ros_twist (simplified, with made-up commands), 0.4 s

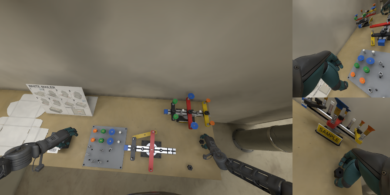R 215 -450 875, 1 0 -100, 98 -21 1, 43, tips 15 18 124, 24 75 125, 6 76 125, -10 40 66. L 271 450 1099, 1 1 -100, -80 60 0, 45, tips 15 -17 124, 21 -77 126, 4 -77 125, -12 -77 122. Base. Camera 219 -3 1796, 40 -2 -92, -5 -100 0

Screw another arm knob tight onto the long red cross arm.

right_twist: {linear: {x: 0.000, y: 0.001, z: -0.008}, angular: {x: 0.00, y: 0.00, z: 0.00}}
right_gripper: {position: 0.042}
right_thumb: {thumb_x: 0.000, thumb_y: 0.008, thumb_z: 0.000}
right_index: {index_x: 0.000, index_y: -0.005, index_z: 0.000}
right_middle: {middle_x: 0.000, middle_y: -0.006, middle_z: 0.000}
right_ring: {ring_x: 0.000, ring_y: 0.000, ring_z: 0.000}
left_twist: {linear: {x: 0.000, y: 0.000, z: 0.000}, angular: {x: 0.00, y: 0.00, z: 0.00}}
left_gripper: {position: 0.045}
left_thumb: {thumb_x: 0.000, thumb_y: 0.000, thumb_z: 0.000}
left_index: {index_x: 0.000, index_y: 0.000, index_z: 0.000}
left_middle: {middle_x: 0.000, middle_y: 0.000, middle_z: 0.000}
left_ring: {ring_x: 0.000, ring_y: 0.000, ring_z: 0.000}
cmd_vel: {linear: {x: 0.000, y: 0.000}, angular: {z: 0.000}}
